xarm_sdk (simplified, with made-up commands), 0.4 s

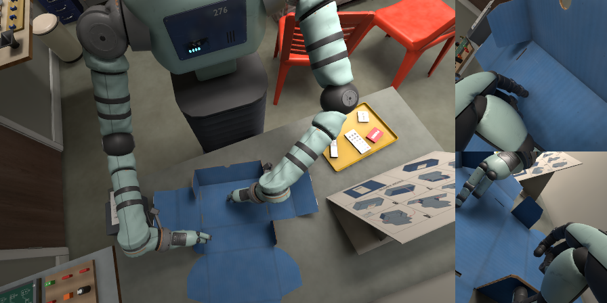R 510 -194 61, 9 26 -96, 30 91 28, 28, tips 13 11 91, 13 67 91, 5 37 62. L 417 -35 10, 0 -1 -100, 13 99 -1, 63, tips 13 13 102, 13 -89 103, 5 -37 62. Base. Camera 555 -33 803, -38 -1 -93, 25 96 -11
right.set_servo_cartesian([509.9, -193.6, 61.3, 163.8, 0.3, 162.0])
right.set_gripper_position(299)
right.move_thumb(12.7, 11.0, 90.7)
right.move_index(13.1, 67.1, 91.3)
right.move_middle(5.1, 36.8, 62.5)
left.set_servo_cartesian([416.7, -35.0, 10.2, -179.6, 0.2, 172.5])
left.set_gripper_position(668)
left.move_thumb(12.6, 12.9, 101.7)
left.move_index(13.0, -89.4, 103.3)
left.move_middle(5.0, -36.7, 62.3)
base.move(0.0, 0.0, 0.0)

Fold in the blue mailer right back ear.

right.set_servo_cartesian([517.9, -143.0, 54.2, 163.7, 0.1, 162.0])
right.set_gripper_position(296)
right.move_thumb(13.7, 11.9, 90.7)
right.move_index(13.1, 67.2, 91.3)
right.move_middle(5.9, 36.8, 62.6)
left.set_servo_cartesian([414.9, -31.4, -5.3, -179.9, 0.0, 172.5])
left.set_gripper_position(509)
left.move_thumb(15.6, 6.5, 103.2)
left.move_index(14.9, -73.8, 107.4)
left.move_middle(5.0, -36.8, 62.7)
base.move(0.1, -0.1, 0.0)
